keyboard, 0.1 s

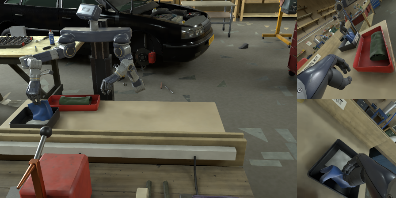R -700 795 1654, 1 99 14, -5 14 -99, 0, tips 11 37 125, 23 50 125, 5 53 127, -10 43 56, -22 41 51. L -298 806 1826, -22 96 -16, 78 27 56, 14, tips 15 -32 124, 24 -61 125, 6 -61 125, -10 -40 66, -22 -39 60. Base. Camera 1744, 0 43 90, 100 1 0

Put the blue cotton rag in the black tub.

R> f3 s6
